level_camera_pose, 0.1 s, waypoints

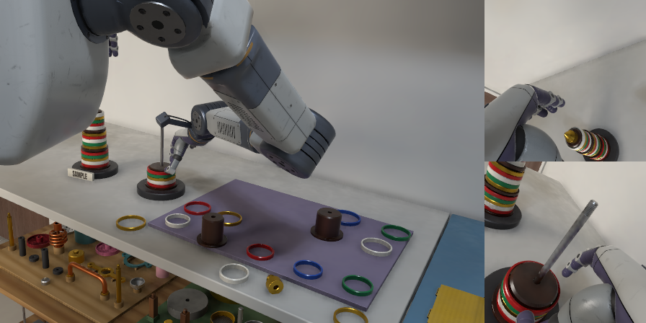R -138 401 1109, -20 97 16, -32 -22 92, 91, tips 52 5 105, 21 90 126, 5 132 118, -15 127 113, -33 115 94. L -327 131 1126, 0 100 0, -14 0 -99, 96, tips 15 12 123, 21 -106 124, 4 -106 125, -13 -107 122, -28 -104 102. Base. Camera 468, 2 32 95, 100 -7 0
R466600527480597516468478592091t500500500i500500500m500500500r500500500l500500500 L418533532500600500486500401096t500500500i500500500m500500500r500500500l500500500 B500500500

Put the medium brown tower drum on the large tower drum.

R478596526480597516468478592091 L418533531
